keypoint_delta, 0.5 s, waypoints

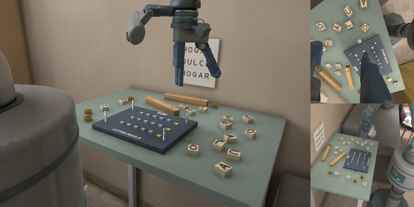R 73 136 589, 0 100 0, -97 0 -22, 90. Base. Camera 311, 1 32 95, 100 -2 0

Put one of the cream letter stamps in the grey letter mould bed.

R500584501500499499500499499 B500500500
